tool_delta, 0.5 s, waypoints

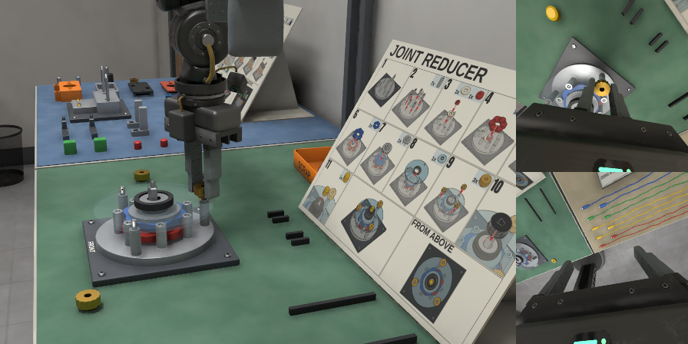R -10 28 303, 0 100 0, 15 0 -99, 110. L -75 317 817, 0 100 0, 70 0 -72, 26. Base. Camera 398, 0 34 94, 100 -1 0

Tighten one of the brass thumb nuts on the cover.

R500500500 L500500500500500505510 B500500500
